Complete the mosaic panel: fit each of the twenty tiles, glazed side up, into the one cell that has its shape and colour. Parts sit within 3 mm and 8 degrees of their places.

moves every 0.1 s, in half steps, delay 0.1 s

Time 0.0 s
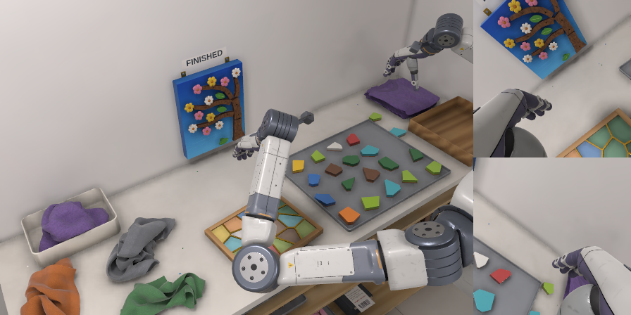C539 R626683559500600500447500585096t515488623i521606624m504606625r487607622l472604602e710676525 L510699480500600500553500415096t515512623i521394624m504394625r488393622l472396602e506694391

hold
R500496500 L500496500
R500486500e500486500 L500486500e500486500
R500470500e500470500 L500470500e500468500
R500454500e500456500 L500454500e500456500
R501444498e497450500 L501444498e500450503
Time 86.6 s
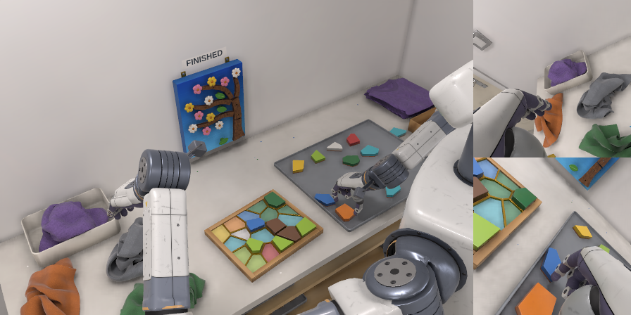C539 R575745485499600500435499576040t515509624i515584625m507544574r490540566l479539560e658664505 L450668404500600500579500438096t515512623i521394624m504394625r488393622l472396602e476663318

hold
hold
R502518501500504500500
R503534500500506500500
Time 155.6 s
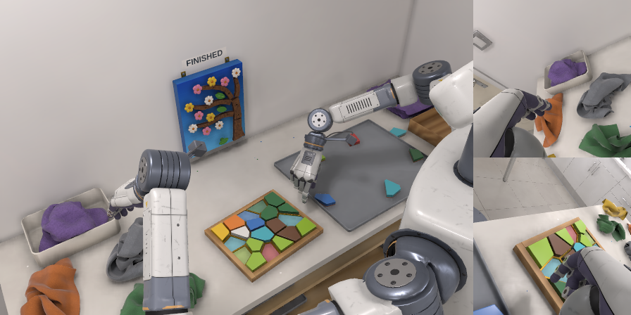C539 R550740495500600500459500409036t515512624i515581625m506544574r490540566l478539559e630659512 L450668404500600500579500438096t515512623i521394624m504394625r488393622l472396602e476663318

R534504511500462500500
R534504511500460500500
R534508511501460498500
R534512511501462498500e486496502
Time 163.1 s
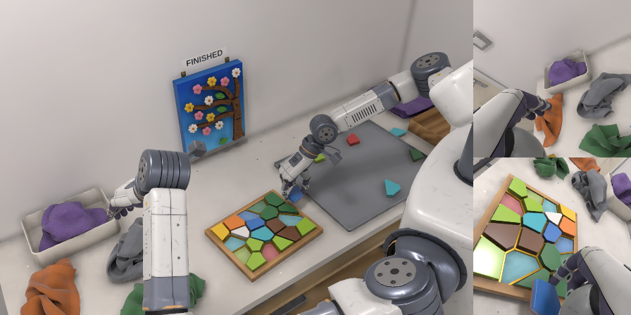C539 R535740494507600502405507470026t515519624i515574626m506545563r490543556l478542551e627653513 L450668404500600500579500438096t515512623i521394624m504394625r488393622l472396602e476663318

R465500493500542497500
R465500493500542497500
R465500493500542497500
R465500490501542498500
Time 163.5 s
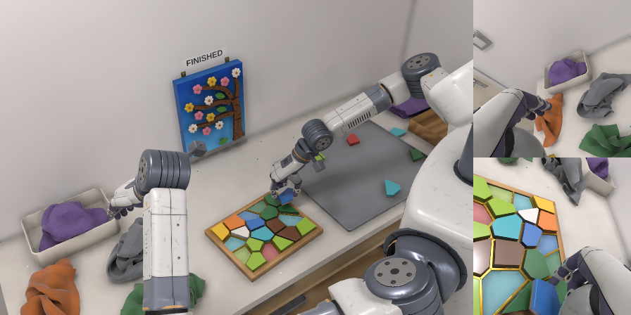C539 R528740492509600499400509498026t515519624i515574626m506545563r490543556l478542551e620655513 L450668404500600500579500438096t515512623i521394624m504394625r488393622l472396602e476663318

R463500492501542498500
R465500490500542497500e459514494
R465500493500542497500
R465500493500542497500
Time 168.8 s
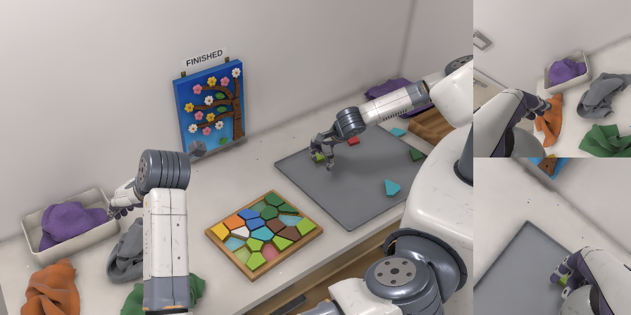C539 R568740533504600493447508585035t515512624i515581626m506543574r490540566l479539559e656653507 L450668404500600500579500438096t515512623i521394624m504394625r488393622l472396602e476663318

R597500568502496501500
R597500568502496501500
R597500568503496502500
R597500568503496502500
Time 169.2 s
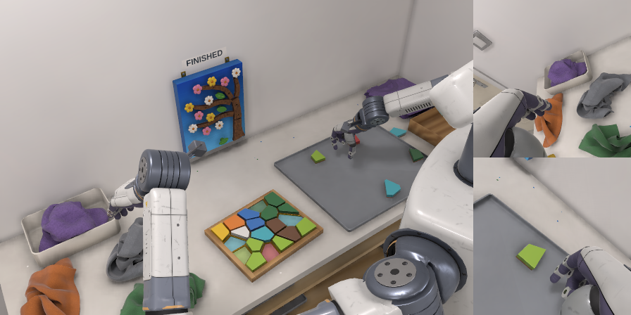C539 R588740546503600494444507583035t515512624i515581626m506543574r490540566l479539559e669650501 L450667404500600500579500438096t515512623i521394624m504394625r488393622l472396602e476663318

R597500568504496501500
R597500568503496500500
R598500569502496501500
R598500569502496501500
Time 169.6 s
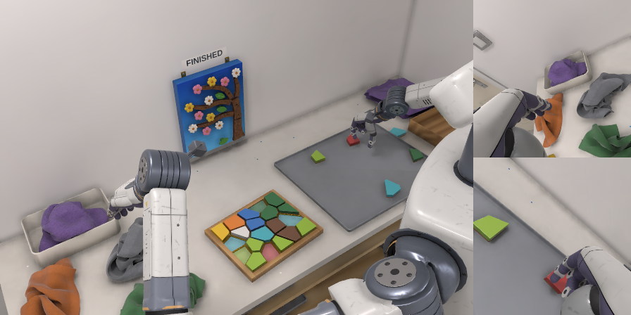C539 R607740560502600496442504582035t515512624i515581626m506543574r490540566l479539559e675648497 L450668404500600500579500438096t515512623i521394624m504394625r488393622l472396602e476663318

R598500566503496502500
R598500566503494502500
R595504564
R586510562502496501500
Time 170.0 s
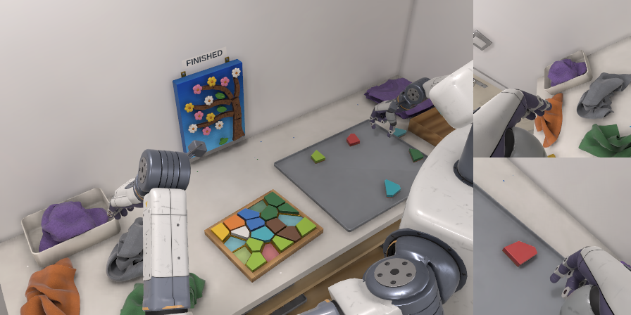C539 R627740574501600498440502580035t515512624i515581626m506543574r490540566l479539559e676648497 L450667404500600500579500438096t515512623i521394624m504394625r488393622l472396602e476663318

R580518557502496501500
R560524544504494501500
R536526526504494501500
R516522512
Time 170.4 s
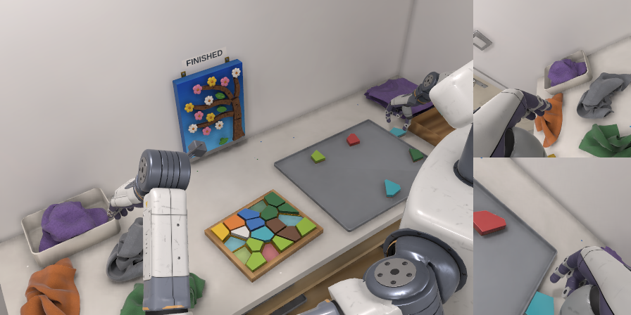C539 R642744584500600499437501578035t515512624i515581626m506543574r490540566l479539559e670652501 L450668404500600500579500438096t515512623i521394624m504394625r488393622l472396602e476663318

R505512504502498501500
R500504500
hold
hold
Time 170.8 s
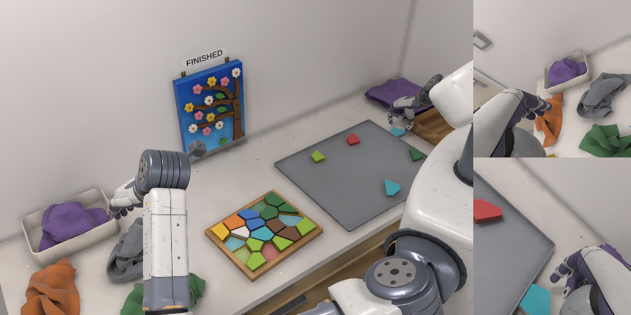C539 R643746585499600500436500577035t515512624i515581626m506543574r490540566l479539559e669653501 L450668404500600500579500438096t515512623i521394624m504394625r488393622l472396602e476663318

R499516502501502498500
R499532502
R499536502500502500500
R502528501
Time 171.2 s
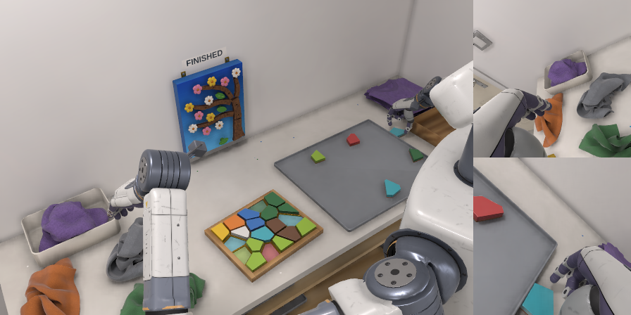C539 R643750585500600500437500578035t515512624i515581626m506543574r490540566l479539559e667656502 L450668404500600500579500438096t515512623i521394624m504394625r488393622l472396602e476663318

hold
R501504498
hold
R500500500t500505500i500495500
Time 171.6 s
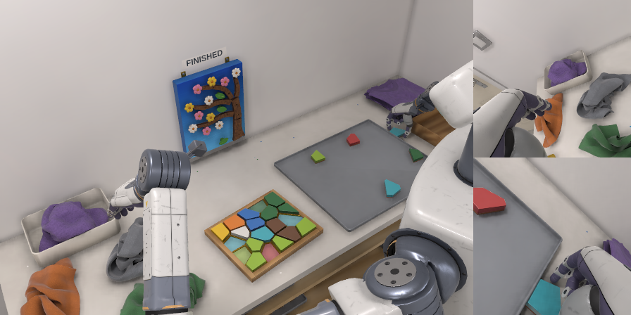C539 R643752585500600500437500578035t515512624i515581626m506543574r490540566l479539559e667658502 L450667404500600500579500438096t515512623i521394624m504394625r488393622l472396602e476663318

hold
Rt500505500i500495500
Rt500504500i500494500
Rt500504500i500494500
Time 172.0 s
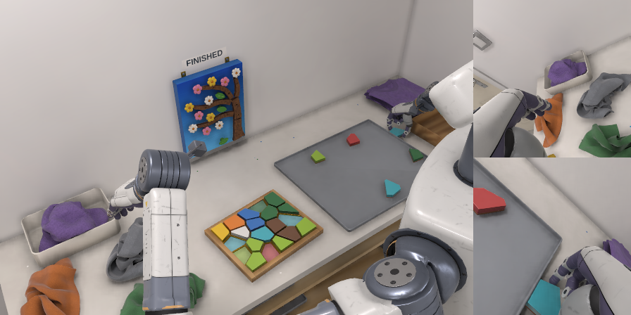C539 R643753586500600500437500578028t515517624i515576626m506543574r490540566l479539559e666658502 L450668404500600500579500438096t515512623i521394624m504394625r488393622l472396602e476663318

Rt500499500i500499500
Rt500504499i500496499
Rt501509498i501491498m500500497r500500497l500500498
R500498500t501513498i501488498l501500497
R500488500i501489498m500500497r500500497
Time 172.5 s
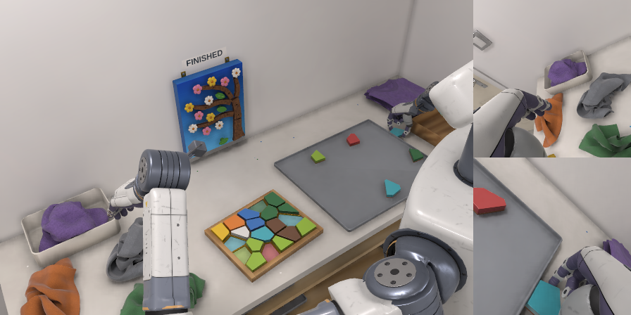C539 R643753586500600500437500578025t515518624i515574625m506543573r490540564l479539558e666658502 L450668404500600500579500438096t515512623i521394624m504394625r488393622l472396602e476663318

R498472499t500512498i501488498m500500497r500500497l501501497
R487452487m500500497r500500497
R470438474m500500497r500500497l500500498
R443446450498500499500m500500497r500500497l500500498
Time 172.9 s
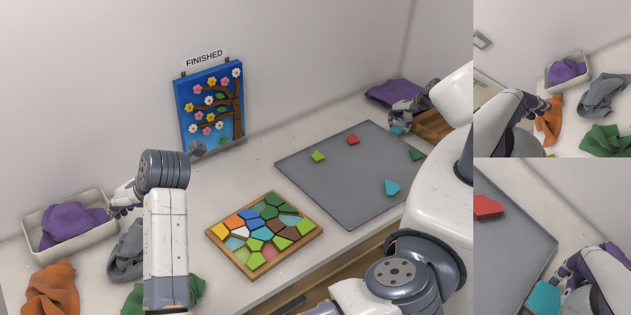C539 R641746584500600500437500578025t515519624i515573625m506543569r490540561l479540555e672651499 L450668404500600500579500438096t515512623i521394624m504394625r488393622l472396602e476663318

R422466434
R414486428500500500500m500500497r500501497l500501498
R416494432
R421500433
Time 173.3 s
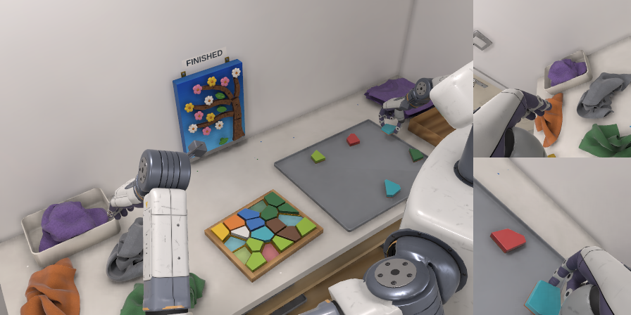C539 R626740571500600500437500578025t515519624i515573625m506544565r491541558l479540553e678645495 L450668404500600500579500438096t515512623i521394624m504394625r488393622l472396602e476663318

R421500433m500501498r499501499l500501499
R417502430
R411500428
R410500424m500501499r500502499
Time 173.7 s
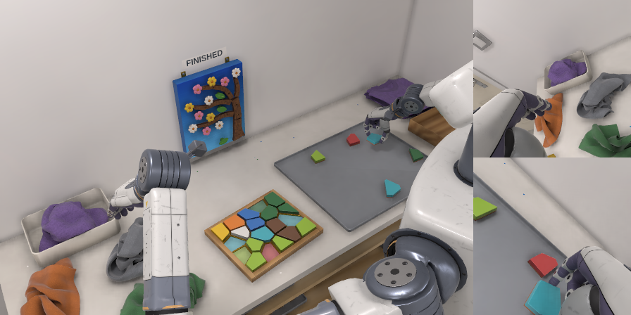C539 R610740557500600500437500578025t515519624i515573625m506544563r490541557l478542551e677645496 L450667404500600500579500438096t515512623i521394624m504394625r488393622l472396602e476663318

R408498423
R406500422
R408500423
R408500423
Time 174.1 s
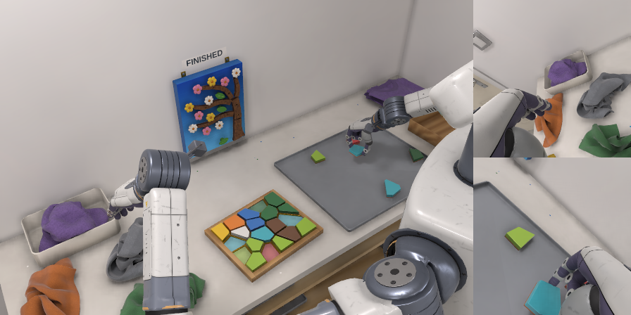C539 R591740542500600500437500578026t515519624i515573625m506545562r490543556l478542551e673650499 L450667404500600500579500438096t515512623i521394624m504394625r488393622l472396602e476663318

R408500423
R408500423
R408500423
R408500423e434560519
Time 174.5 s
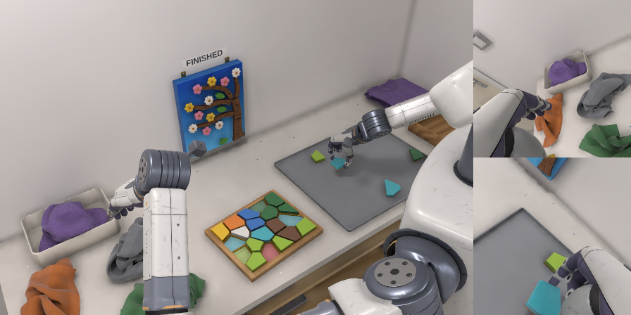C539 R572740526500600500438500578026t515519624i515573625m506545562r490543556l478542551e662658504 L450668404500600500579500438096t515512623i521394624m504394625r488393622l472396602e476663318

R408502423
R408502420
R408500423
R406498422
